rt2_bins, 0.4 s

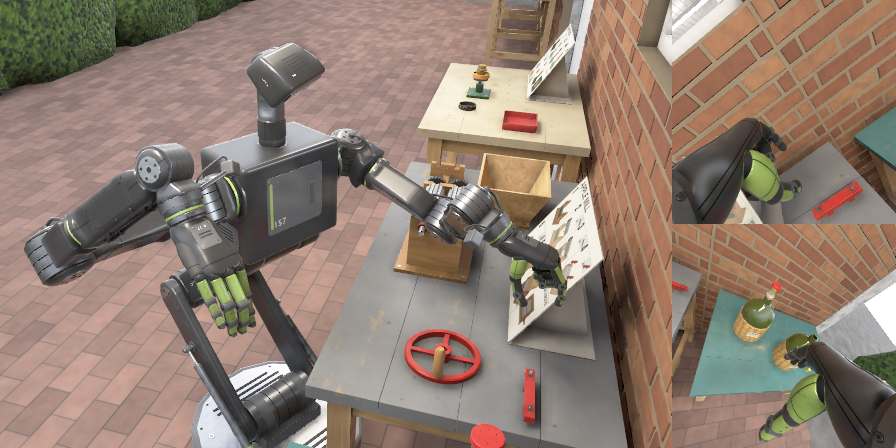R 403 -402 366, 0 0 -100, 100 0 0, 96, tips 15 -12 123, 21 106 124, 4 106 125, -13 107 122, -28 104 102. L 662 127 250, 31 5 -95, -87 -39 -30, 32, tips 16 -13 124, 16 -75 125, 6 -44 74, -10 -40 65, -22 -39 59. Base. Camera 1046 -801 925, -62 61 -49, 69 72 2

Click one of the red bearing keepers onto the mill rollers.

0 128 128 128 128 128 128 0 128 128 128 128 128 128 128 128 128 128 128 128 128 128 128 138 137 57 119 166 141 165 128 126 128 128 128 128 129 128 128 128 128 128 128 128 128 128 128 128
